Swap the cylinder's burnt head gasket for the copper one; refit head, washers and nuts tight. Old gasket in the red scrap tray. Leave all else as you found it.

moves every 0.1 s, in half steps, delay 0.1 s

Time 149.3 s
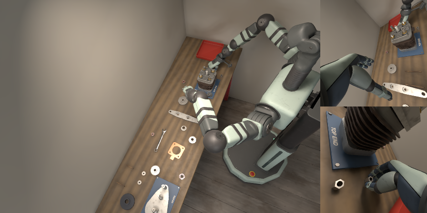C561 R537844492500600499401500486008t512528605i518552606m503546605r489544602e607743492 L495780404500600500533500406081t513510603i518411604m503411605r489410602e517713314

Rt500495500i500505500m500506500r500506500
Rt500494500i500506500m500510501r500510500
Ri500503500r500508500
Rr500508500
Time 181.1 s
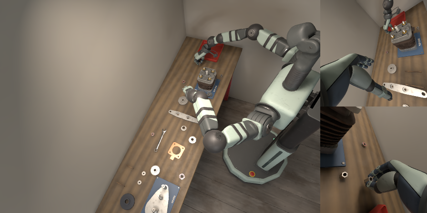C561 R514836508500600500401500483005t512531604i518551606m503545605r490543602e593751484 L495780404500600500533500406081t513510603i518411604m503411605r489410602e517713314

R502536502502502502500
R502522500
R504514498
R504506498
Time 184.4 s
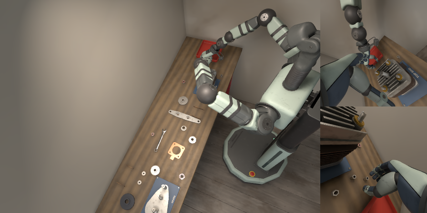C561 R527822499500600500401500516029t512519604i517561606m503560605r490561602e606732489 L523791457500600499461499408081t513527593i518394593m503393595r489393591e514712368

R556440453500536498500 L504548508502504500500
R556440453500538498500 L500552498
R556442455500538498500 L500552496e487536515
R556442455500536498500 L500552496e489536517
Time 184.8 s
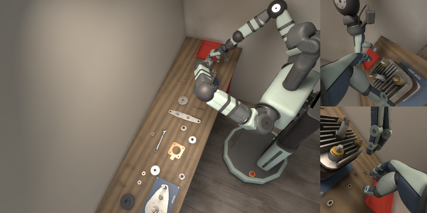C561 R539809489500600500410500543029t512519604i517561606m503560605r490561602e614717487 L525802459500600500458500409081t513527593i518394593m503393595r489393591e513718374

R556442457500536498500 L500548498e491534514
R552442458500536498500 L500536498e495526512
R548448462500534498500 L500520498e496518508
R539460470502526498500 L500508498
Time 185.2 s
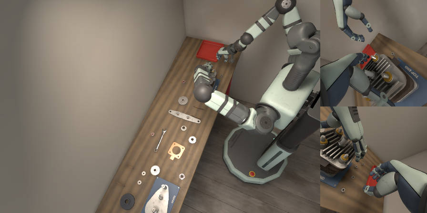C561 R550797480500600500424500565029t512519604i517561606m503560605r490561602e618705479 L524811459500600500458500409081t513527593i518394593m503393595r489393591e511724377

R525474481500516498500
R512488489500508500500 L502500498
hold
hold
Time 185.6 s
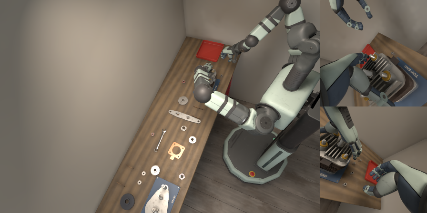C561 R555792476500600500431500572029t512519604i517561606m503560605r490561602e619698473 L524812459500600500458500409081t513527593i518394593m503393595r489393591e511725377

hold
hold
hold
R502498496
R500498494 L500498498
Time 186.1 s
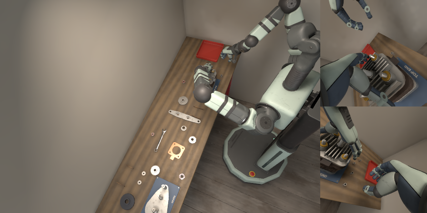C561 R554792476500600500431500572029t512519604i517561606m503560605r490561602e619698473 L524812459500600500458500409081t513527593i518394593m503393595r489393591e511725377

hold
hold
hold
Rt500498500i500501500
Rt500493501i499508501m501493495r500495498
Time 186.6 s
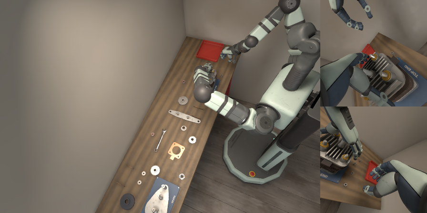C561 R554792476500600500431500572029t512519604i517561606m503560605r490561602e618698472 L524812459500600500458500409081t513527593i518394593m503393595r489393591e511725377

Rt500483502i497518501m501483482r501484488
Rt500477500i496521499m502478467r502475472
Rt501478498i497519497m502485465r502478461
Ri498511497r501490468
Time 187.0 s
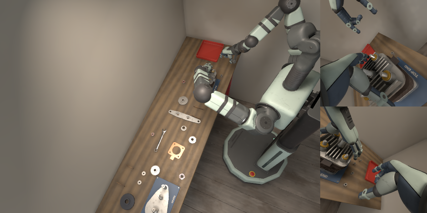C561 R554792476500600500431500572048t512499606i514581606m505539579r491539582e619698472 L524812459500600500458500409081t513527593i518394593m503393595r489393591e511725377

Rr500498482
Rm500500497r500500493
Rr500500497
hold
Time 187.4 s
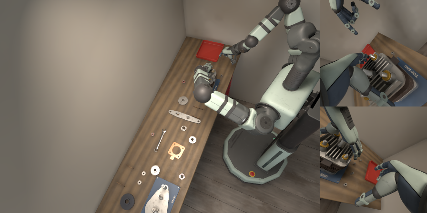C561 R554792476500600500431500572061t513489603i513589604m506537563r491533556e619698472 L524812459500600500458500409081t513527593i518394593m503393595r489393591e511725377

Rm500500499 L502498496t500498501i500505503m500503502r500502502
L500498496t500495503i500508505m500506504r500505504
L498498496m500506504r500505504
Lt500497502i500505503m500505503r500506504
Li500499499m500505503r500505504
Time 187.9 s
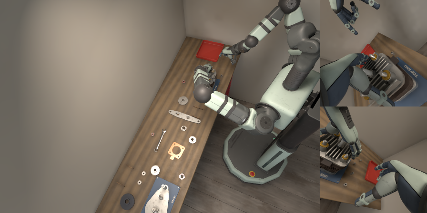C561 R554792476500600500431500572061t513489603i513589604m506537562r491533555e619698472 L524812458500600500458500409081t513524595i518399597m503398598r489397594e511725376

Lt500499501i500499499m500505503r500505503
Lt500499501m500499500r500506503
Lt500499501m500499499r500501500
Lt500497502
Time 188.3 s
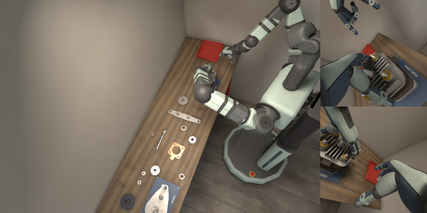C561 R554792476500600500431500572061t513489603i513589604m506537562r491533555e619698472 L524812459500600500458500409081t513521597i518399596m503401600r490401597e511725376

Lt500496503i500499500
Lt500496502
Lt500497502
Lr500501500
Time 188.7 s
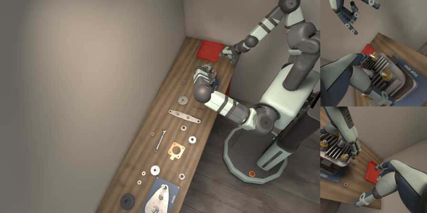C561 R554792476500600500431500572061t513489603i513589604m506537562r491533555e619698472 L524812458500600500458500409081t513517600i518397596m503400599r490400597e511725376

hold
Lt500499500
Lt500499500r500499500
hold
Lt500501499i500503501
Lt500495502i500507504m500503501r500502501
Lt500483504i500513505m500507502r500504502
Lt501471505i499518506m500510502r500506502
